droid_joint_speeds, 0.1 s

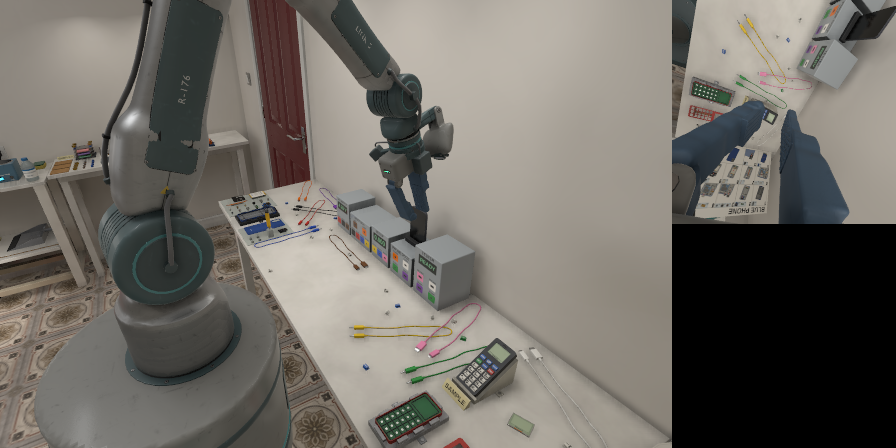R joints -8 17 119 -7 27 96, 545 56 413, 29 -2 -96, 95 14 28, 26. Torso joints 412. Base. Camera 40 -517 776, 41 78 -47, 87 -49 -5

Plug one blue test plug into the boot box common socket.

[-0.45, 0.23, -0.24, -0.41, -0.09, 1.20, 0.71, 0.000, 0.000, 0.000, 0.00]
